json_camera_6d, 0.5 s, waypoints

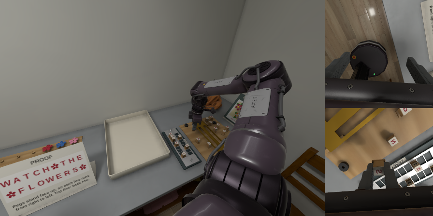R 205 123 792, 0 81 58, -12 58 -81, 19. L -470 324 188, 0 82 57, -1 -57 82, 110. Base. Camera 665, 0 -82 -58
{"right": {"position": [0.205, 0.123, 0.792], "rotation": [0.993, 0.073, -0.098, -0.122, 0.577, -0.808], "gripper": 0.019}, "left": {"position": [-0.470, 0.324, 0.188], "rotation": [-1.000, 0.004, -0.004, -0.006, -0.574, 0.819], "gripper": 0.110}, "base": [0.000, 0.000, 0.000]}

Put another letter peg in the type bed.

{"right": {"position": [0.170, 0.181, 0.719], "rotation": [0.596, 0.465, -0.655, -0.803, 0.343, -0.488], "gripper": 0.000}, "left": {"position": [-0.471, 0.324, 0.188], "rotation": [-1.000, 0.005, -0.004, -0.006, -0.575, 0.818], "gripper": 0.110}, "base": [0.000, 0.000, 0.000]}
